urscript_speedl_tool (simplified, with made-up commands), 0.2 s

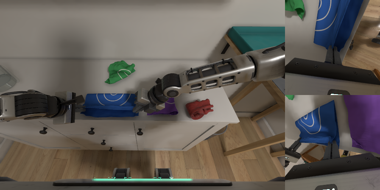R -27 455 247, -58 82 3, 82 58 -1, 2. L -265 453 252, 13 88 45, 5 45 -89, 2. Base. Head 0 54. Camera 1285, 0 81 58, 100 0 0

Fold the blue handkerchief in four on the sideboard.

right: speedl(in_tool([-0.031, 0.004, 0.016, 0.00, 0.00, 0.00]), a=5)
right: rq_move(255)
left: speedl(in_tool([0.006, 0.037, 0.001, 0.00, 0.00, 0.00]), a=5)
left: rq_move(254)
set_base([0.000, 0.000, 0.00])
set_head([0.00, 0.00])
